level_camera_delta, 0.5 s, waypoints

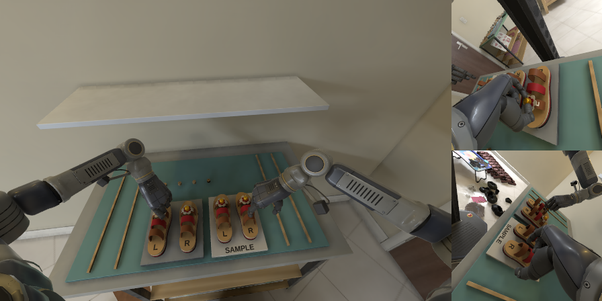R 119 530 276, 0 100 0, -99 0 -12, 43, tips 15 7 125, 15 87 125, 7 43 74, -10 40 66, -22 39 59. L -234 581 308, 1 100 0, -66 0 75, 5, tips 18 -32 106, 18 -61 108, 7 -43 66, -10 -41 59, -22 -40 53. Base. Camera 669, 0 68 73, 100 0 0

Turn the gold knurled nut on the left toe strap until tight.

R500500500500500500499t500499500m500500500r500500500l500500500 L498499501500481501502t500501500i500499500m500500505r500500504l501502503 B500500500
